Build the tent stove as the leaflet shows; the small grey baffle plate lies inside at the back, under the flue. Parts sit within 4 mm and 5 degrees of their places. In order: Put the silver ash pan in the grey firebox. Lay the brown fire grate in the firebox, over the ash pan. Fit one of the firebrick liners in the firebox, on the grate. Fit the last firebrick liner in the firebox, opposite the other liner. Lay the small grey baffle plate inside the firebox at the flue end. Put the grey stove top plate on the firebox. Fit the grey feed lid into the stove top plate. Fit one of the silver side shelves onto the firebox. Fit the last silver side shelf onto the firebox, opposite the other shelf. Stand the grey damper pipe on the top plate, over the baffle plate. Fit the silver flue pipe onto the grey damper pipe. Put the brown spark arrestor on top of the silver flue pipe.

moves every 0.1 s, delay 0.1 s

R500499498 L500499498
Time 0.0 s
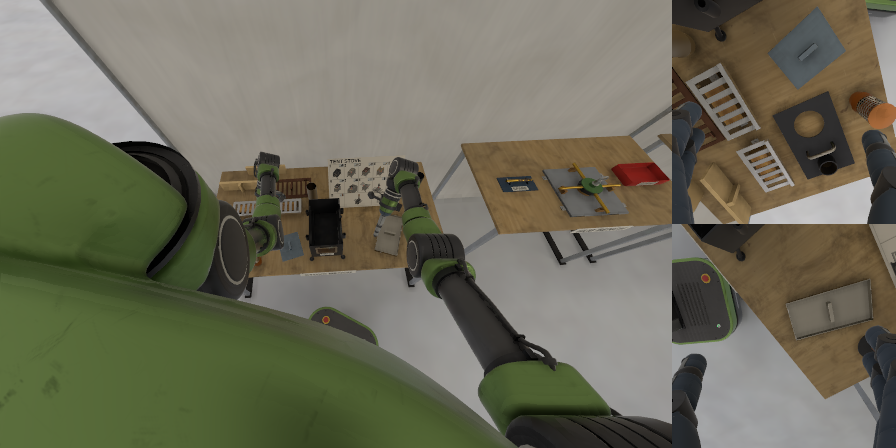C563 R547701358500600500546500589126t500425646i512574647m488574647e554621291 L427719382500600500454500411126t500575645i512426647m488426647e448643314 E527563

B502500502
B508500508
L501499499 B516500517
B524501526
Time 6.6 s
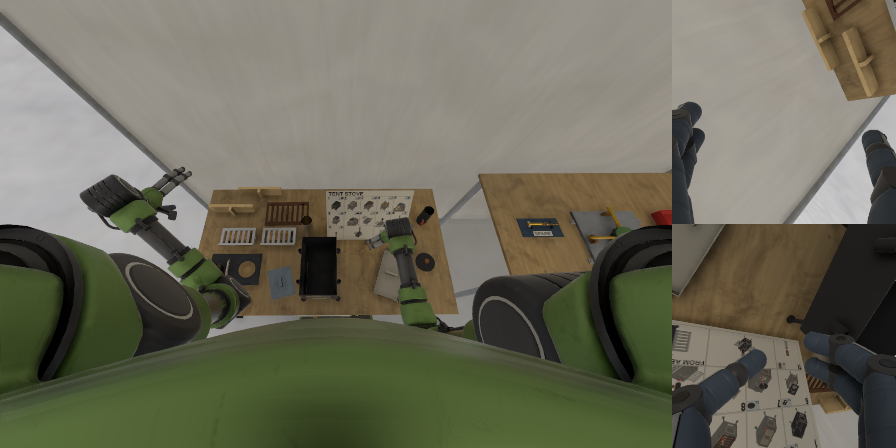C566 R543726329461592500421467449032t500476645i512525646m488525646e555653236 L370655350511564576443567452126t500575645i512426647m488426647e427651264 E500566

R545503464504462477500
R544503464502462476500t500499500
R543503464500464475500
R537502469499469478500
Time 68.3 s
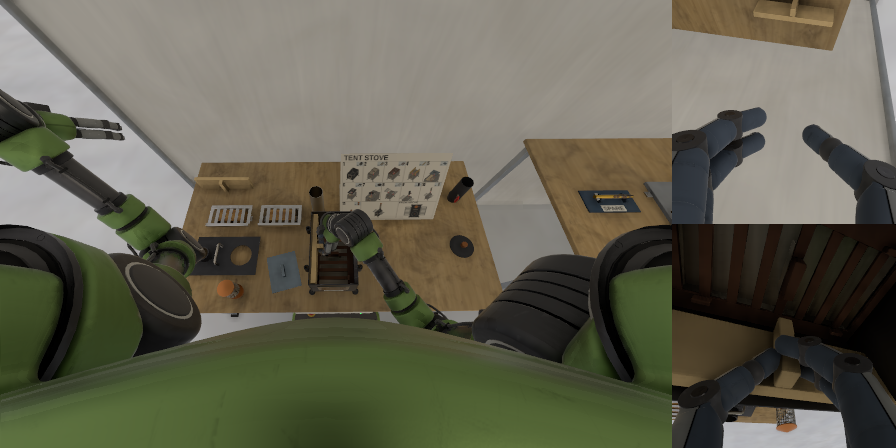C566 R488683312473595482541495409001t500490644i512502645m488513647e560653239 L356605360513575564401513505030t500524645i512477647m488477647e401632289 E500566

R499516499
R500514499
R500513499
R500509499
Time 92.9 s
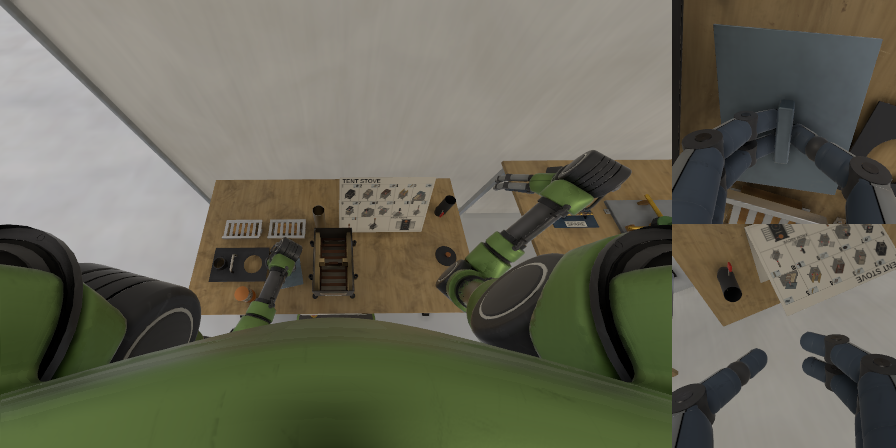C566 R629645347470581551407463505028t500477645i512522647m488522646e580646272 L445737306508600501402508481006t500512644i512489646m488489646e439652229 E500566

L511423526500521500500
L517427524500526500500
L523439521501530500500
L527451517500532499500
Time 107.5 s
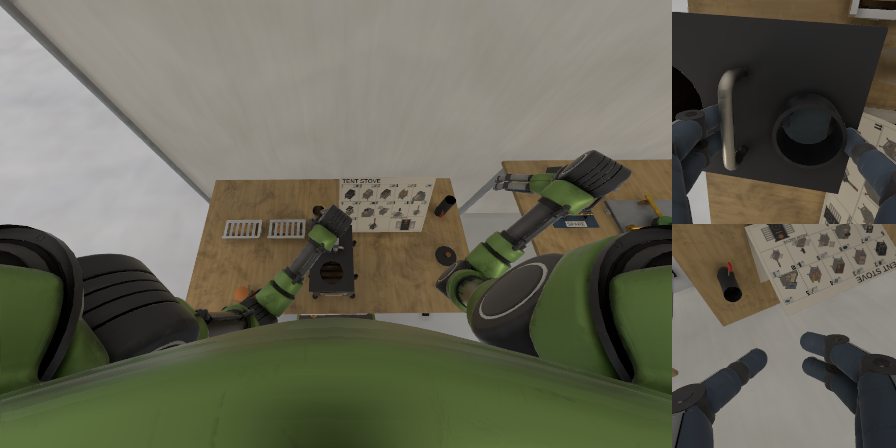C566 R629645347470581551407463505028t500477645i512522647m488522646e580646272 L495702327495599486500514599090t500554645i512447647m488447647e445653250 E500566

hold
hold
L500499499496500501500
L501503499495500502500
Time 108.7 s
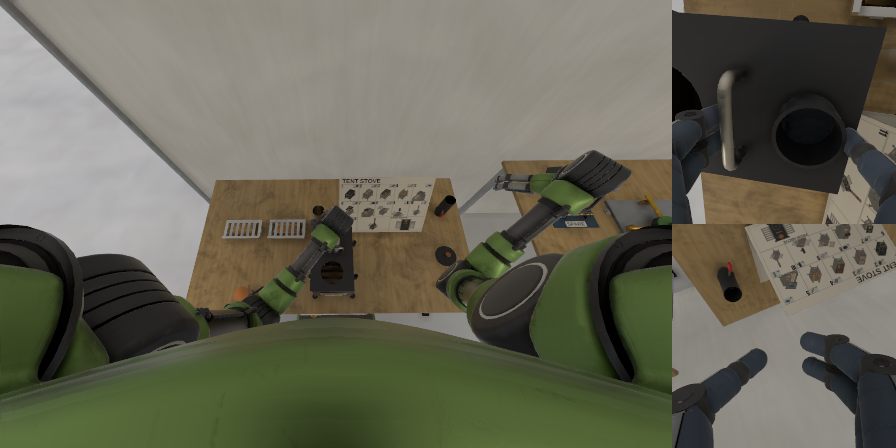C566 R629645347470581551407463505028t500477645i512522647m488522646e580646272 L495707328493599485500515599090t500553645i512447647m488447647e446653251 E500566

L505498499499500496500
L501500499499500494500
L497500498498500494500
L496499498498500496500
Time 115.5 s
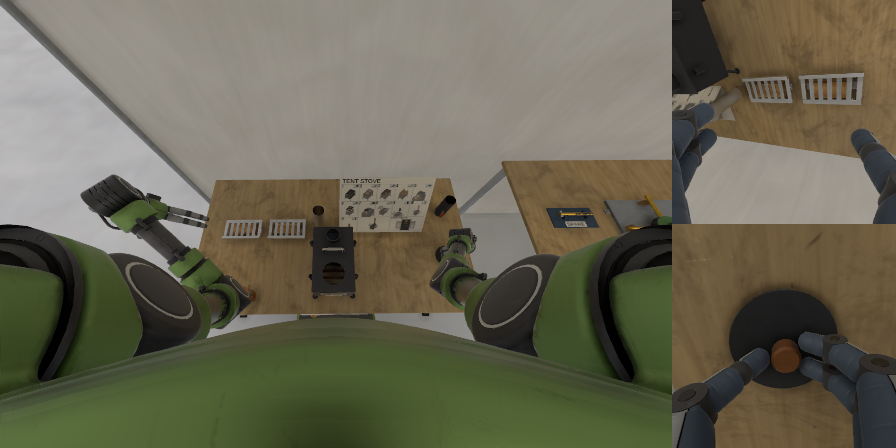C566 R633758326494600500400494499022t500480645i512520646m488519646e576647274 L380665328539591513410535526113t500566646i512436647m488436647e427651263 E500566

Ri500496500m500496500
Rt500499500i500495500m500496500
Rt500501500i500499500m500499500
Rt500513495i500492497m500492497
Rt500525489i500484493m500484493
Rt500531482i500477489m500477489
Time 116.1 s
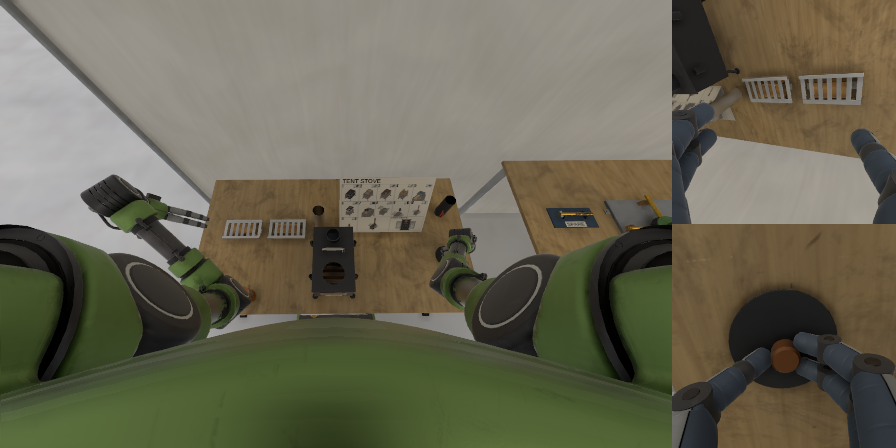C566 R633758326494600500400494499017t500482645i512516647m488516647e577647274 L380665328539591513410535526113t500566646i512436647m488436647e427651263 E500566

R500495499t500528484
R500488499t500528484i500476489m500477489
R500480499t500527485
R501473500
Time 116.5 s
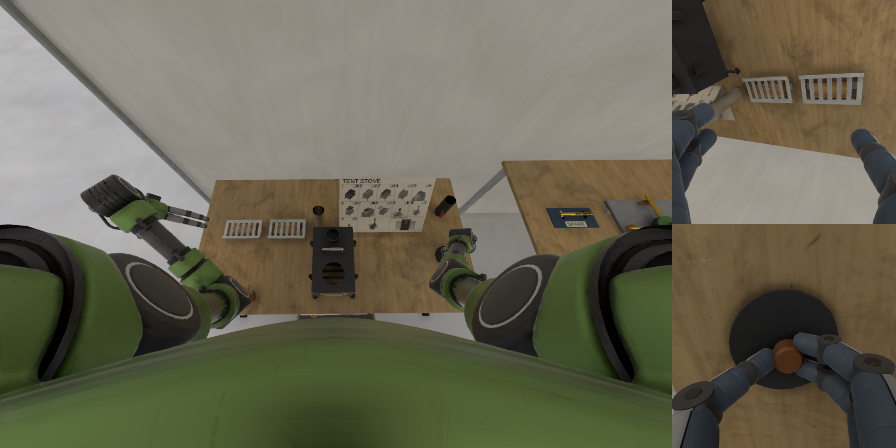C566 R633757326494600500400494499013t500486644i512516646m488515646e575647273 L380665328539591513410535526113t500566646i512436647m488436647e427651263 E500566

R500473500
R500481500
hold
hold
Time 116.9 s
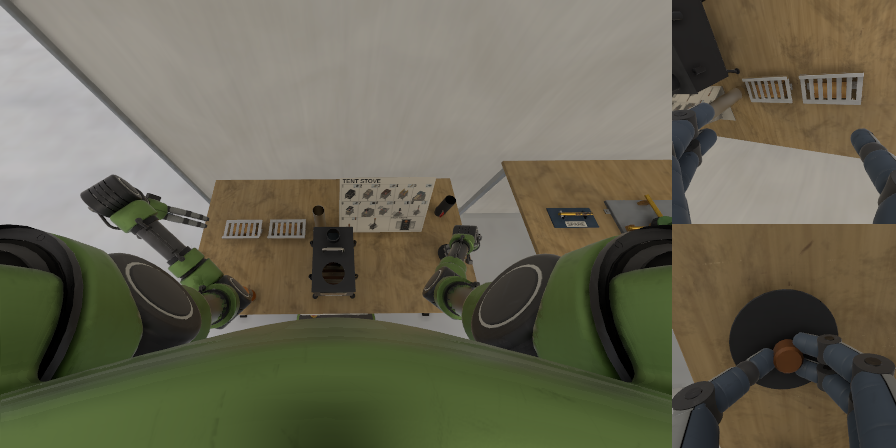C566 R633750326494600500400494499013t500486644i512516646m488515646e571649268 L380665328539591513410535526113t500566646i512436647m488436647e427651263 E500566

hold
hold
hold
R488494497498500500500
R473488495495499501500
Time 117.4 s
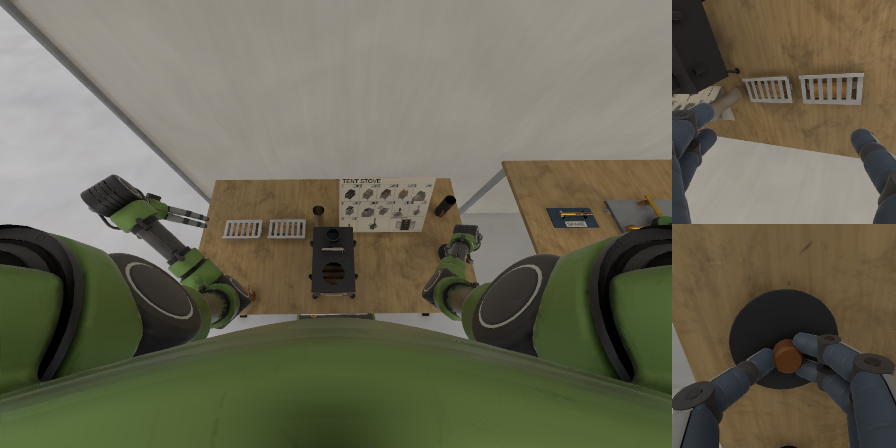C566 R633749326494600500400494499013t500486644i512516646m488515646e571649268 L380665328539591513410535526113t500566646i512436647m488436647e427651263 E500566

R452481492493498502500
R438474491493497502500
R427469489495496502500
R424465488498495501500
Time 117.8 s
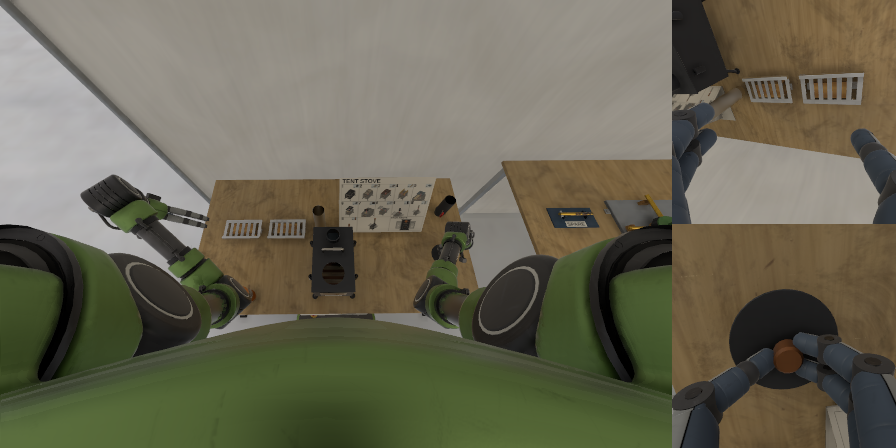C566 R621745324493600494400493498013t500486644i512516646m488515646e563652262 L380665328539591513410535526113t500566646i512436647m488436647e427651263 E500566

R423463487499493501500
R424462487500491501500
R424462487500488501500
R425461487500486501500
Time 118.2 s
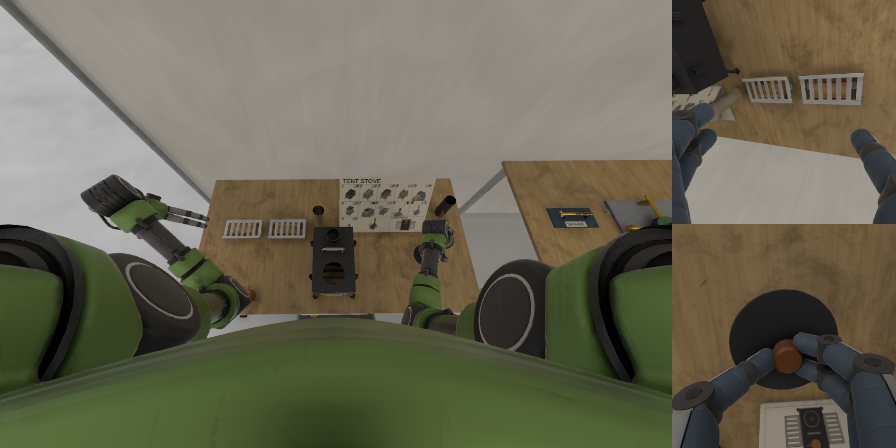C566 R599735321494599491401493492013t500486644i512516646m488515646e554654245 L380665328539591513410535526113t500566646i512436647m488436647e427651263 E500566

R425461486500483501500
R425460485500481501500t500526486i500475488
R425460484500479502500
R426460483499478502500
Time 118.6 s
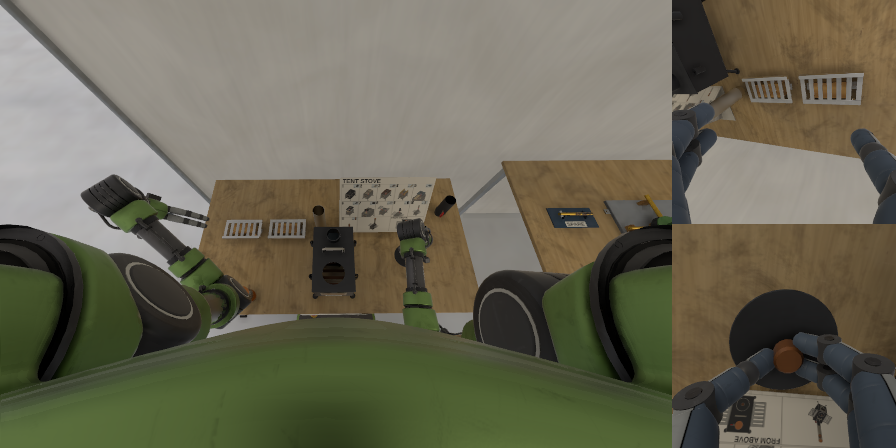C566 R571720316496599490404493473013t500486644i512516646m488515646e554652231 L380665328539591513410535526113t500566646i512436647m488436647e427651264 E500566

R426460482499477502500
R426461481499476501500
R425461480500475501500
R425462480500475501500
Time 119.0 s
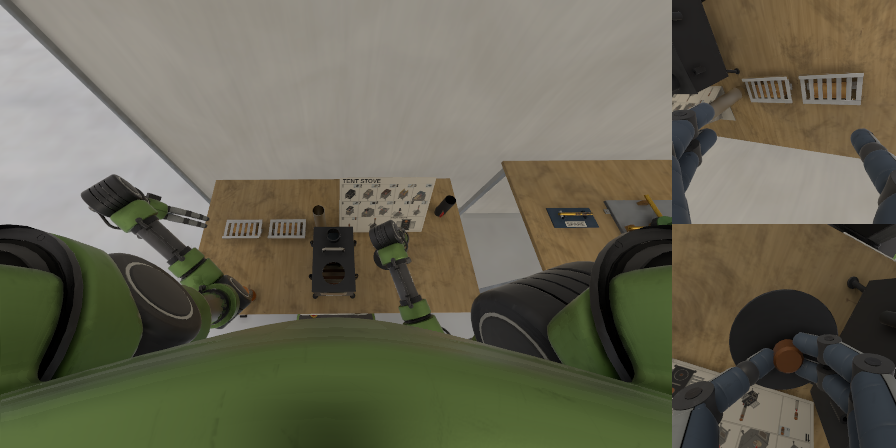C566 R546707311498599489414493450013t500486644i512516646m488515646e561651227 L380665328539591513410535526113t500566646i512436647m488436647e427651264 E500566

R424464479499475501500
R424467478499476501500
R422475477499477501500
R423485477500479502500
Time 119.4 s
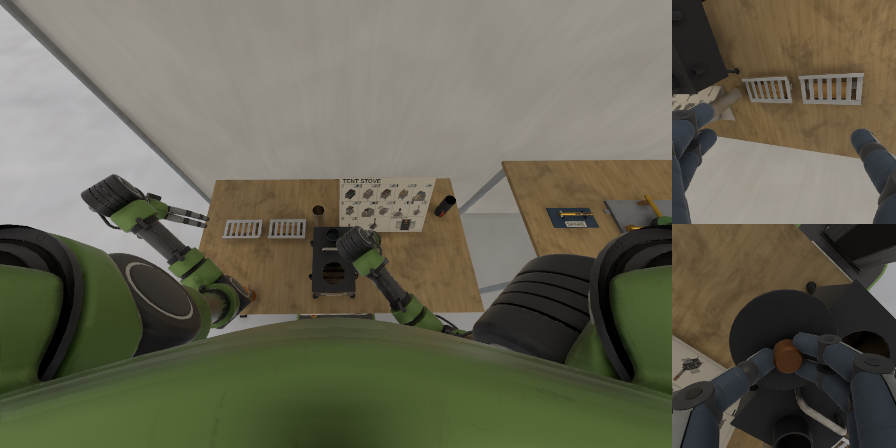C566 R521696304502599488432493427013t500486644i512516646m488515646e566652235 L380665328539591513410535526113t500566646i512436647m488436647e427651264 E500566

R436508481499484501500
R454528486500489501500
R475537492
R490533496
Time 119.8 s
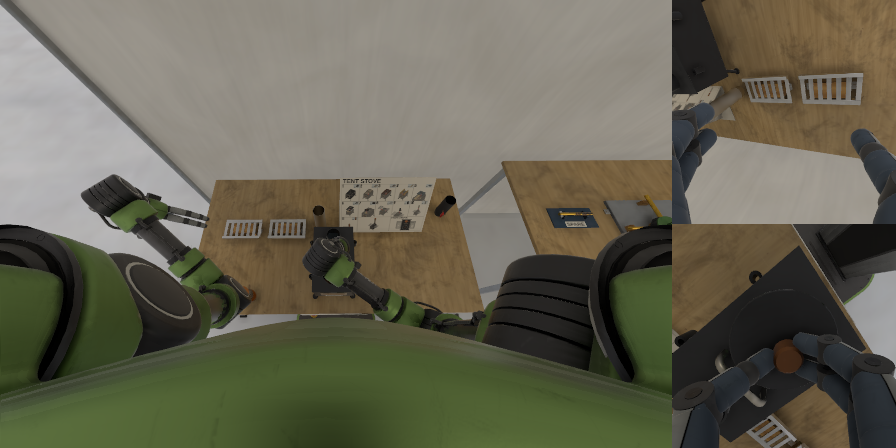C566 R499696298504599489448493415013t500486644i512516646m488515646e560653243 L380665328539591513410535526113t500566646i512436647m488436647e428651264 E500566

R498520499
R501509500
hold
hold
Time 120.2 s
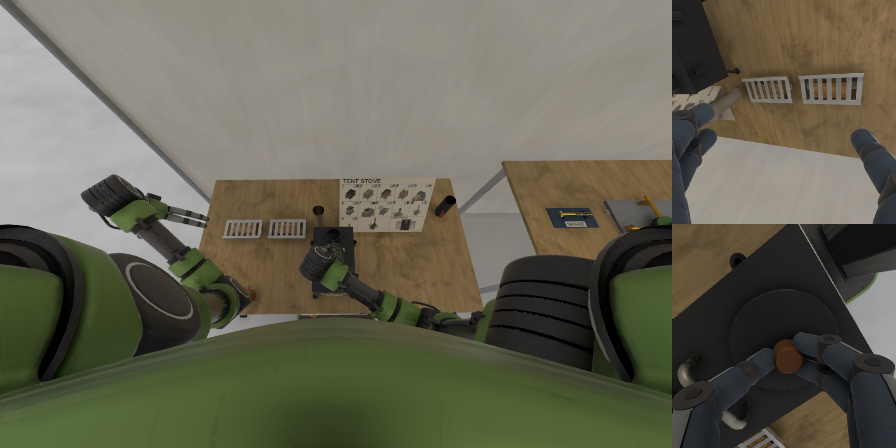C566 R497705297504599489450492414013t500486644i512516646m488515646e560653244 L380665328539591513410535526113t500566646i512436647m488436647e427651264 E500566

hold
R501504498499499501500
R502508497
R501509498
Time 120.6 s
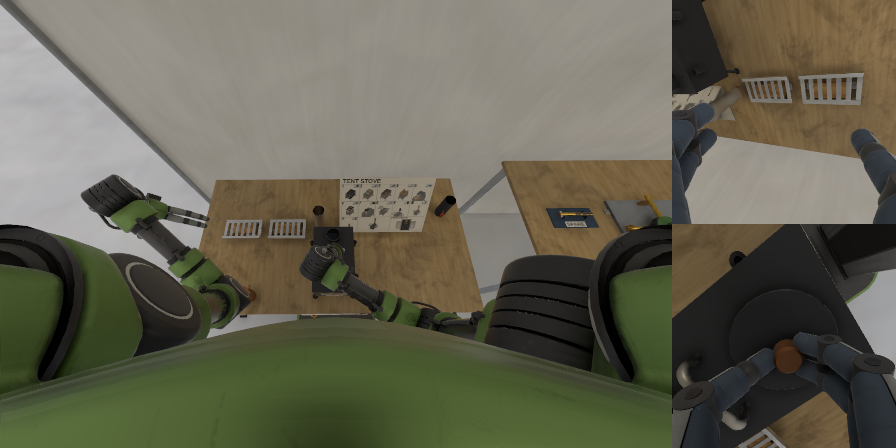C566 R497705297503599489450492414013t500486644i512516646m488515646e560653244 L380665328539591513410535526113t500566646i512436647m488436647e427651264 E500566

R499505500t500525487i500474487m500476489
R499503500502500503500
R500502500503500505500
R502503498503500505500
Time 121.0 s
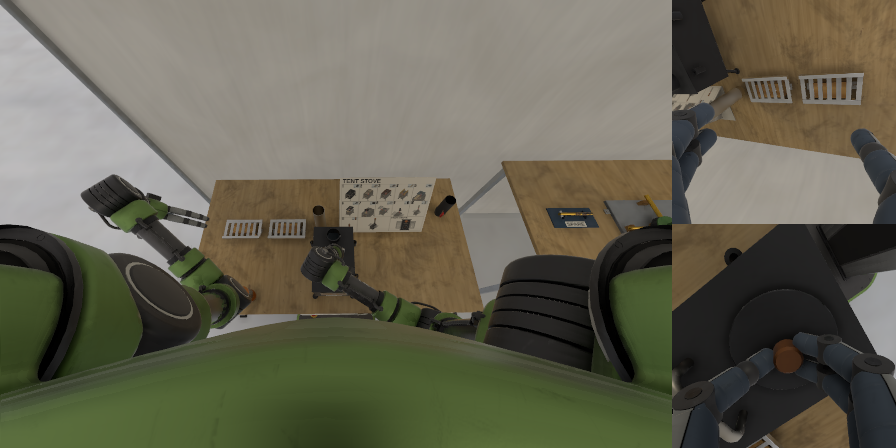C566 R496708297502599488450491414013t500486644i512516646m488515646e560653244 L380665328539591513410535526113t500566646i512436647m488436647e427651264 E500566

R503503498503500504500
R503502498502500503500
hold
hold
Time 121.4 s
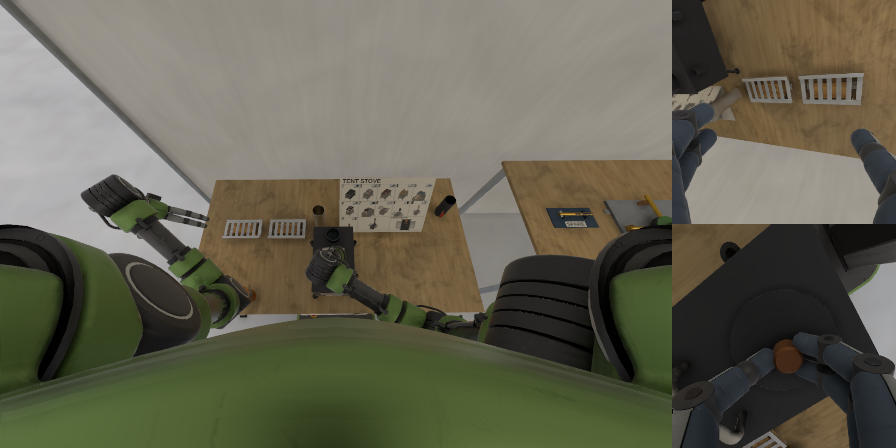C566 R496709297497600492451491413013t500486644i512516646m488515646e564653242 L380665328539591513410535526113t500566646i512436647m488436647e427651264 E500566

hold
Rt500520491i500480491m500482492
R501498499t500507498i500493498m500494498
Rt500499500i500501500m500501500
R501496499t500498500i500502500m500502500
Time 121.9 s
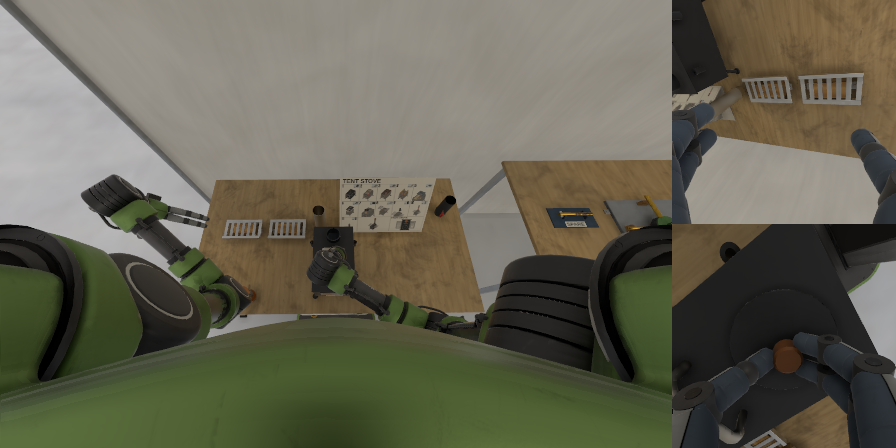C566 R497709297496600492451491413015t500484645i512516647m488515646e564653241 L380665328539591513410535526113t500566646i512436647m488436647e427651264 E500566

R501489499t500497500i500503500m500503500
R501480499t500497500i500503500m500503500
R501475499t500489500i500510500m500511500
R501475499i500509500m500509500
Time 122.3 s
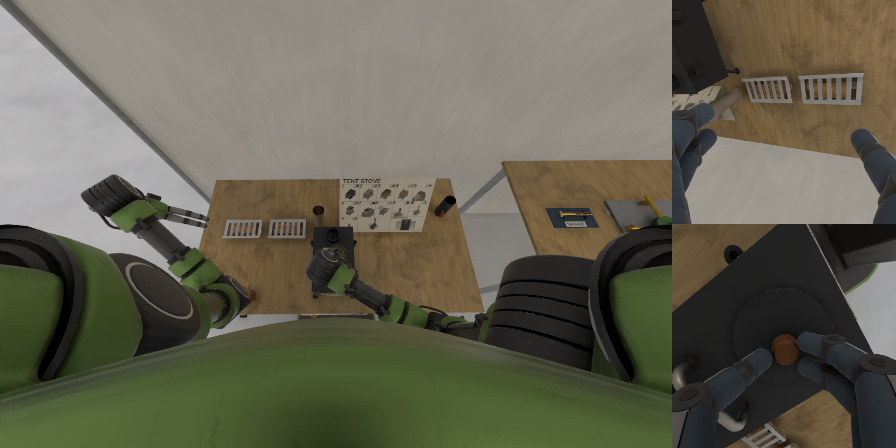C566 R497705296496600492451491413022t500481645i512520647m488519646e564653241 L380665328539591513410535526113t500566646i512436647m488436647e427651264 E500566

R501482499m500507500
hold
Rt500499501
hold
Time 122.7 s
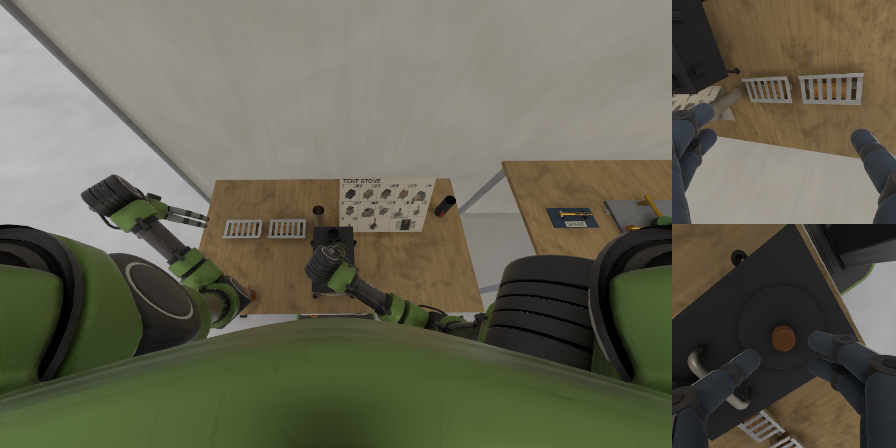C566 R497700296496600492451491413039t500471645i512528647m488527646e564653242 L380665328539591513410535526113t500566646i512436647m488436647e427651264 E500566

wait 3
R501500499
hold
hold
R513496504499506501500 L501502501502492498500t500492500i500507500m500507500
R526492511499513503500 L501506502503483495500t500489500i500511500m500511500
R546485520498524505500 L502511504505472492500t500489500i500510500m500511500
R560481527499532506500 L502514505506464490500t500489500i500510500m500511500
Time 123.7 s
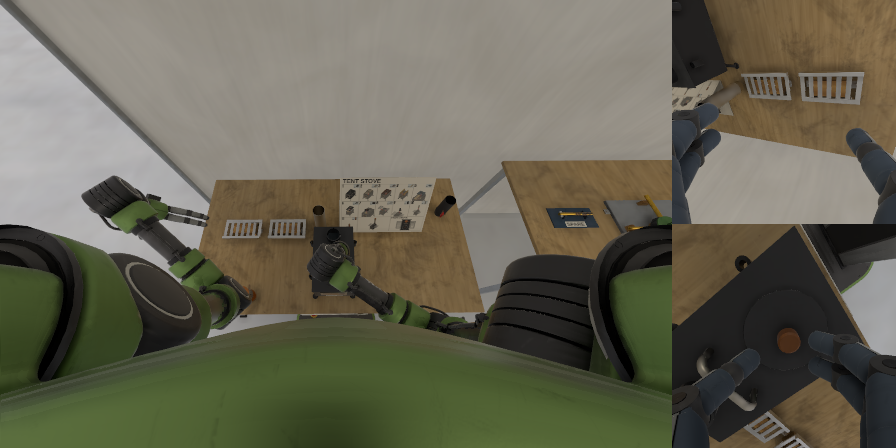C566 R500699298495599491446490416040t500471646i512528647m488528646e565653240 L380666329540590517409537520101t500559646i512441647m488442647e428651263 E500566

R571478530500538507500 L502517506506460488500t500489500i500511500m500511500
R576477531501541507500 L501518507506458487500t500489500i500511500m500511500
R577476531503542508500 L502519507506458486500t500489500i500511500m500511500
R577476531504543508500 L501519507506458486500t500489500i500511500m500512500
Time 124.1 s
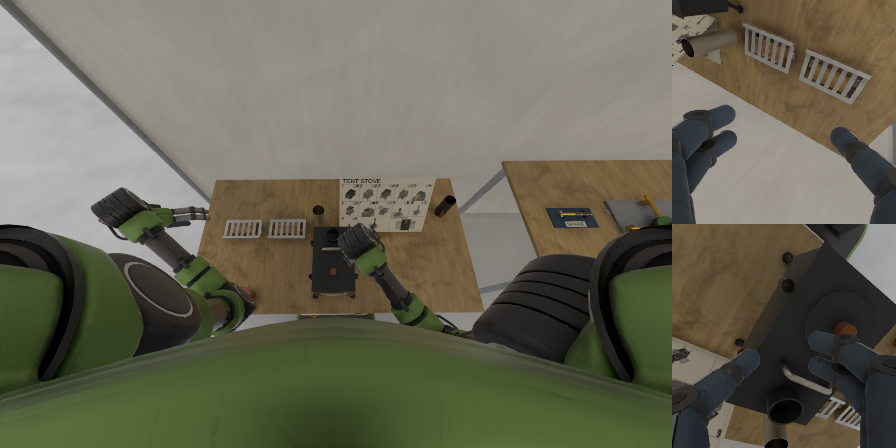C566 R517693306485599494423484439040t500471646i512528647m488528646e565652232 L380670331540584537412546489078t500548646i512452647m488453647e431652259 E500566

R577476531506543508500 L501519507506458486500t500488500i500512500m500512500
R579476531507542508500 L501518507506458486500t500488500i500512500m500512500
R581475531509541508500 L501519507506458486500t500497499i500503499m500503499
R584474532511540508500 L501519507505458485500t500486496i500511497m500511497
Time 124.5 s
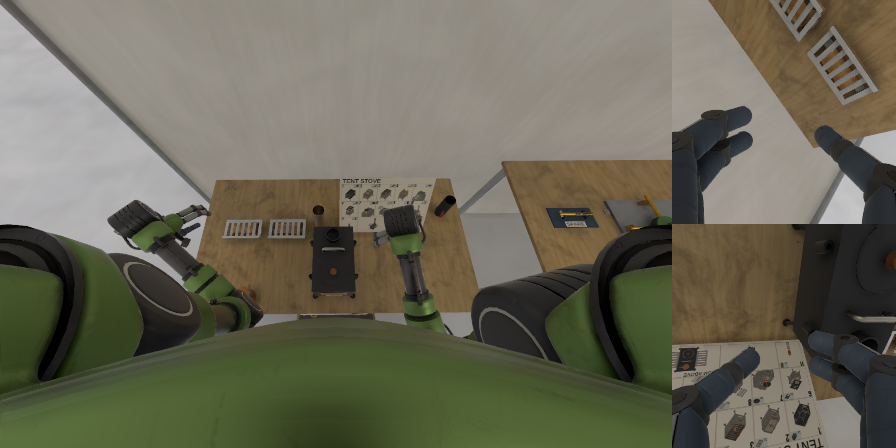C566 R546684319474596510404475487040t500471646i512528647m488528646e557652229 L380677335527574562440563451048t500532646i512467647m488468647e437653254 E500566

R585473531513539508500 L501520507505458485500t500498500i500502500m500501500
R586472531514536509500 L501520506505458484500t500487497i500510498m500510498
R586471530515533509500 L501519506505459484500t500502501i500501501m500500501
R587471529515530508500 L501519505505459484500t500493498i500506499m500506499
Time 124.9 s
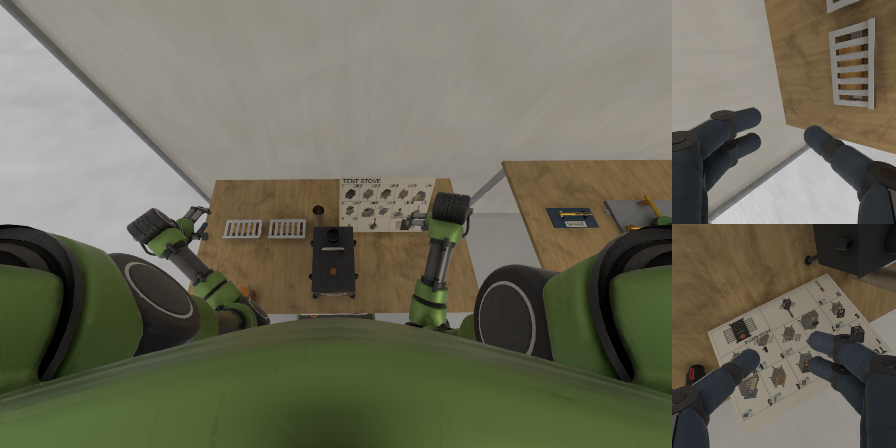C566 R570677328473591531408466521040t500471646i512528647m488528646e552653239 L380683338508568573474572436035t500525644i512473646m488474646e441654250 E500566

R587470528516526508500 L501519505505459484500t500505502i500498501m500498501
R586470527517523508500 L501519505505458484500m500498501
R583470525517520507500 L501520504505458483500
R577472523516518507500 L501519505505459483500
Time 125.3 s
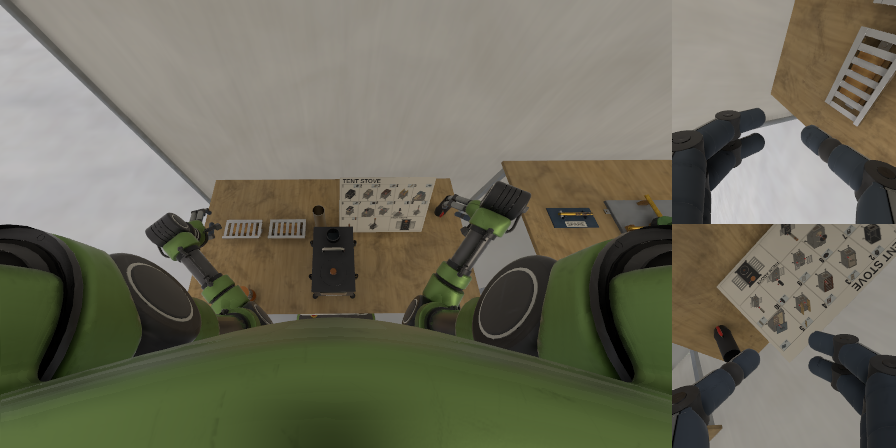C566 R602666340479579557426449543040t500471646i512528647m488528646e558653253 L379691340481564575525576440031t500524645i512476646m488476646e444654247 E500566

R563476518513514505500 L501519504504459482500
R546482512510510504500 L501519504504459482500
R526489506 L501518503504459481500
L501518503504460481500
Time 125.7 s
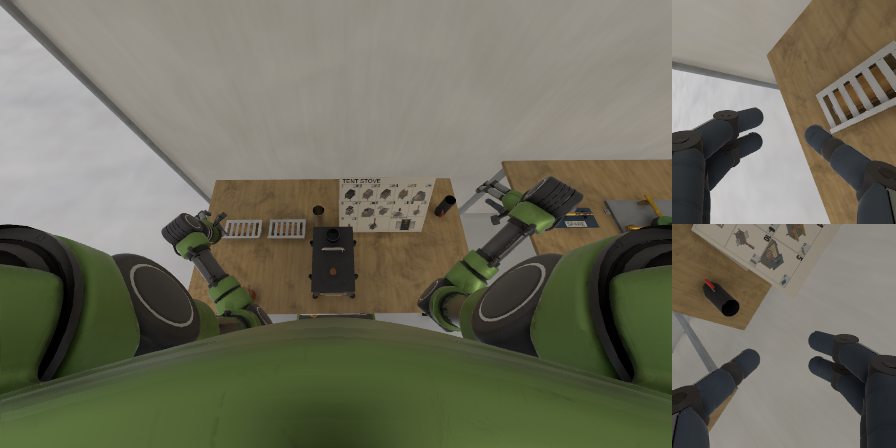C566 R624657347485568572438437546040t500471646i512528647m488528646e569651262 L379697342461567564563570465034t500526646i512475646m488475647e444654246 E500566

L501517503504460481500
L501517503504460481500
L502517503504460481500
L502517503504460480500
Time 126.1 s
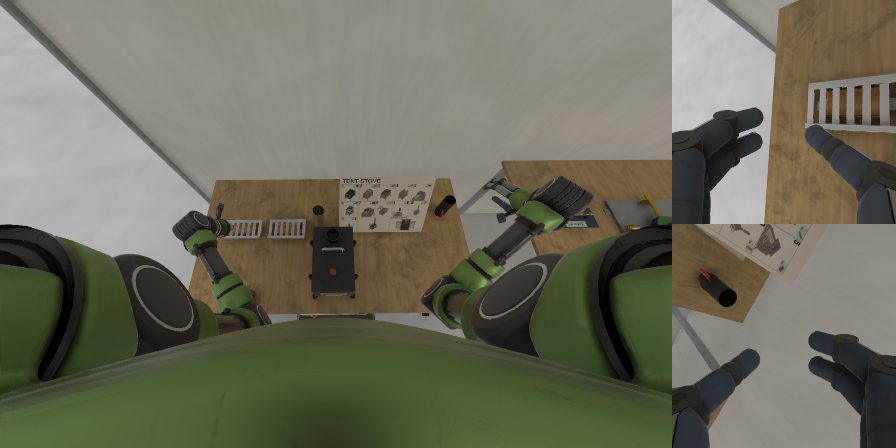C566 R627656348486566574439435546040t500471646i512528647m488528646e571651263 L379703343450574545584554503034t500526646i512475646m488475647e443654248 E500566

L503517503504460480500
L502517503504460480500
L502517503504460480500
L503518502503460479500
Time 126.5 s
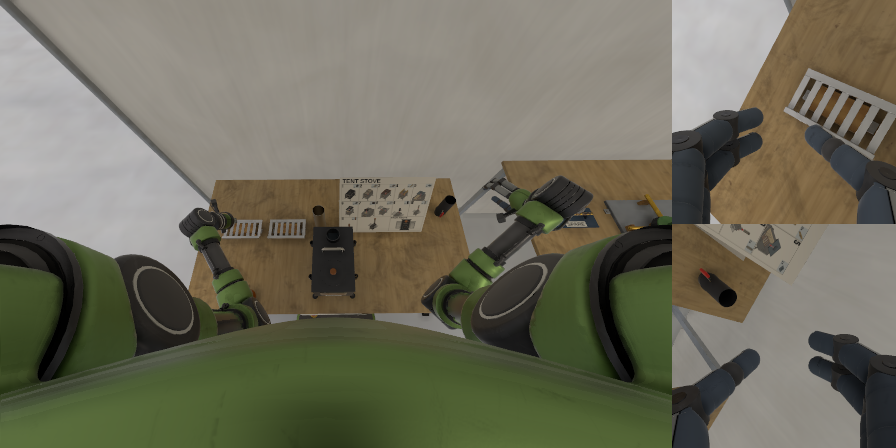C566 R627656348486566574439435546040t500471646i512528647m488528646e570651263 L380710344452584525583534545034t500526646i512475646m488475647e441653251 E500566

L503519502504461479500
L503520503504461479500
L503522503504461479500
L502524504503461479500
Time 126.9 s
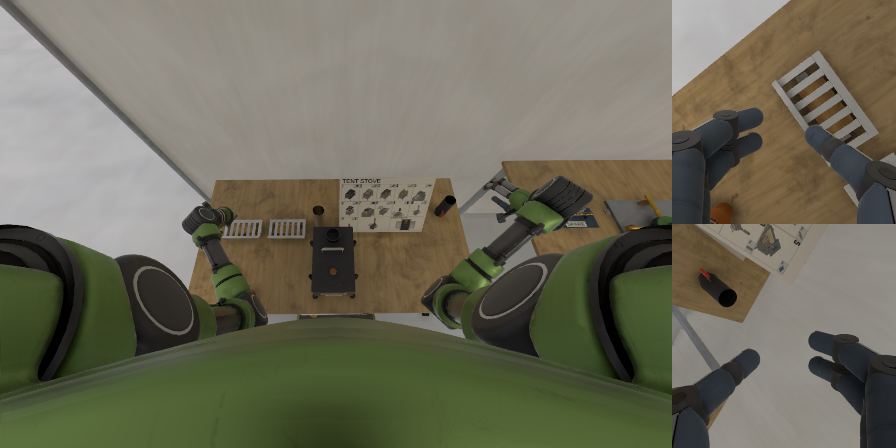C566 R627656348486566574439435546040t500471646i512528647m488528646e570651263 L381716344465593509559514579034t500526646i512475646m488475647e439653254 E500566

L502530503503461478500
L502536503503463478500
L502546503503468481500
L502552503503476486500
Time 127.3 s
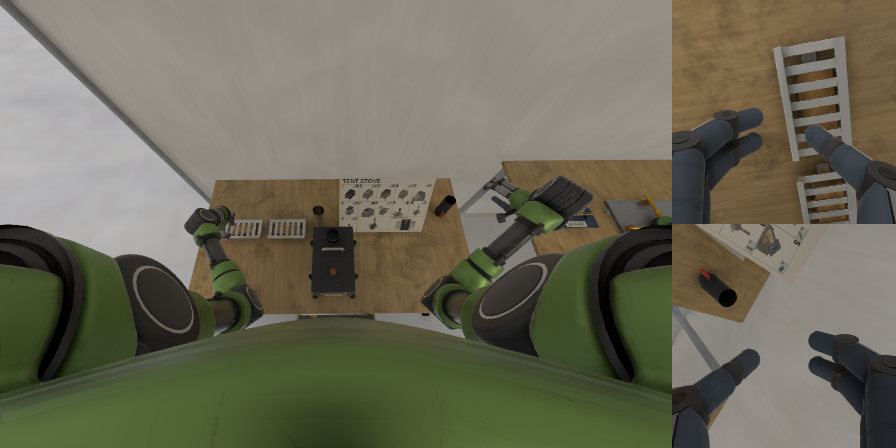C566 R627656348486566574439435546040t500471646i512528647m488528646e570651263 L383726346488599501520501598034t500526646i512475646m488475647e435652259 E500566

L502549501502486492500
L501538499
L500522498
hold
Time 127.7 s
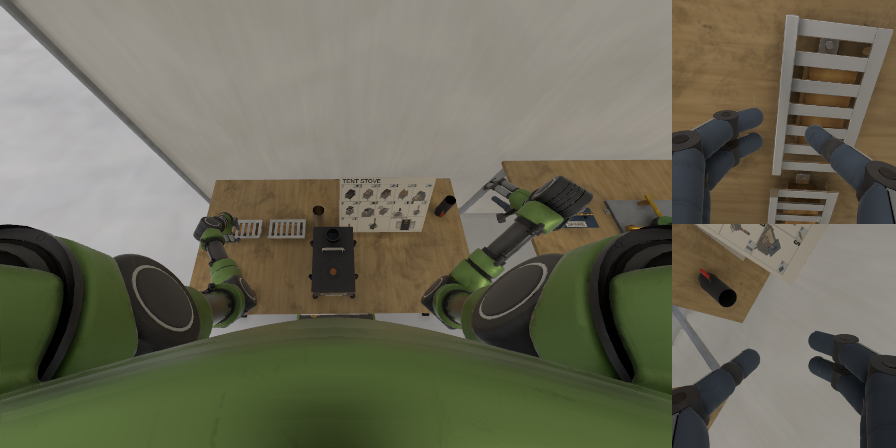C566 R627656348486566574439435546040t500471646i512528647m488528646e571651263 L384742347500600502499498600034t500526646i512475646m488475647e431651265 E500566

hold
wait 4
R499499500
hold
hold
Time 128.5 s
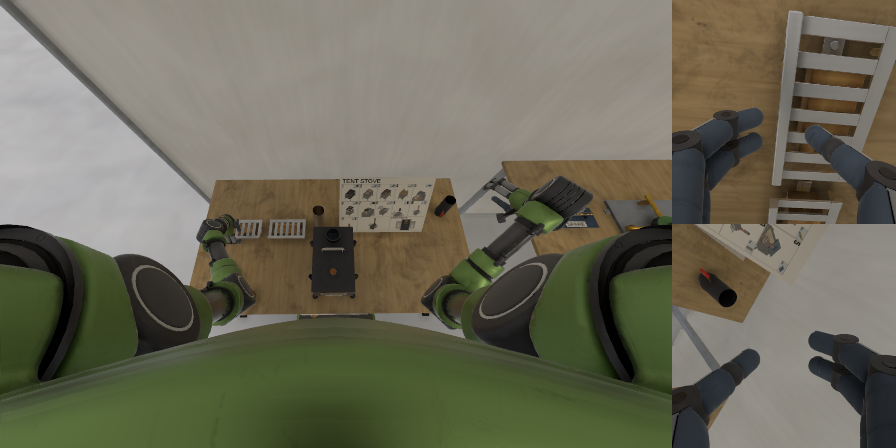C566 R627656348486566574439435546040t500471646i512528647m488528646e571651263 L383745346500600503499497600034t500526646i512475646m488475647e430651265 E500566

hold
L500507500
L500514500t500496499i500503500m500503500
L500520500499501500500t500499500i500502500m500502500
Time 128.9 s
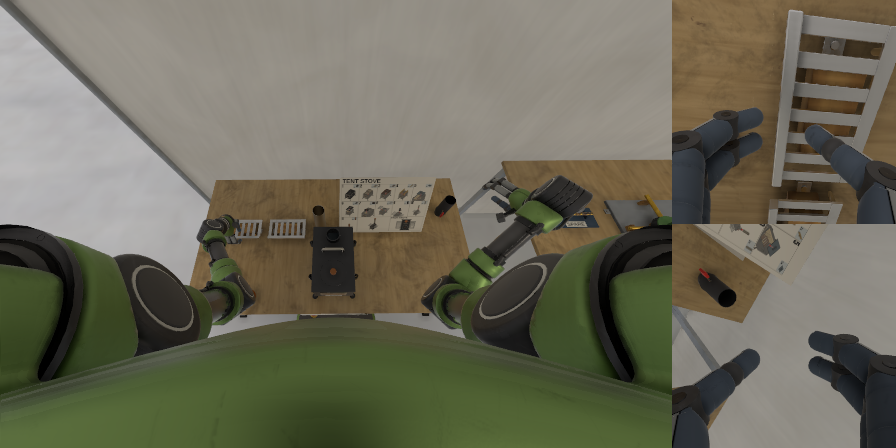C566 R627656348486566574439435546040t500471646i512528647m488528646e570651263 L383746346500600503499497600034t500526646i512475646m488475647e430651266 E500566

L500519500t500495498i500503499m500504499
L500514499t500501500i500500501m500499500
Lm500499500
Lt500502501
